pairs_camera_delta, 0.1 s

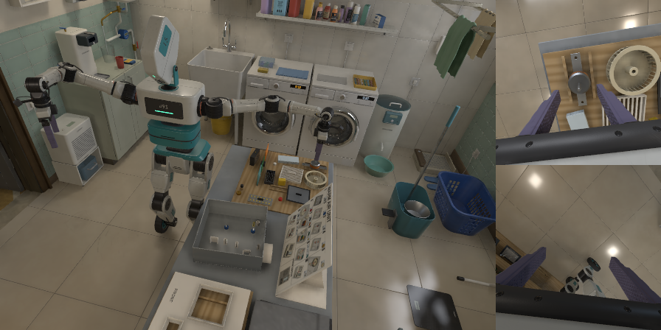R -899 -129 1431, -7 79 61, -39 -59 71, 128. L 396 -62 1755, -6 78 62, -22 60 -77, 74. Base. Camera 1105, 7 -79 -61

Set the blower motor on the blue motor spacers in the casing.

R: position x=+0 y=+0 z=+0 | L: position x=+0 y=+18 z=+12 rotation rx=-0.4 ry=-0.3 rz=+0.4 | base forward=+0 left=+0 turn_left=+0.0
